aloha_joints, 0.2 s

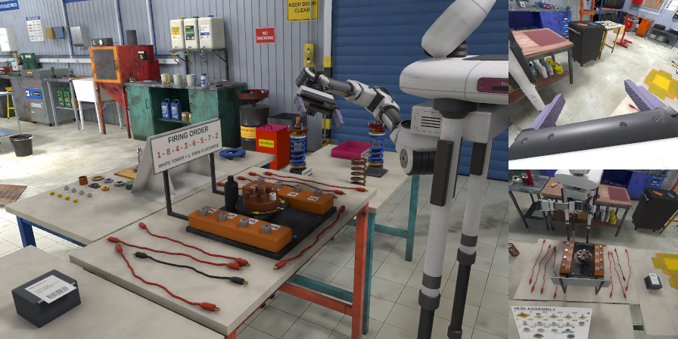R joints 44 107 -62 118 -4 66 -83, 431 259 426, -68 62 -38, 52 78 35, 110. Torso joints 620. Base. Camera -239 1231 662, 66 -68 -31, -72 -69 -4
[0.776, 1.871, -1.081, 2.061, -0.070, 1.156, -1.454, 1.00, 0.620, 0.000, 0.000, 0.000]

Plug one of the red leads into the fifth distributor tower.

[0.810, 1.814, -1.120, 2.083, 0.182, 0.923, -1.421, 1.00, 0.621, 0.000, 0.000, 0.000]
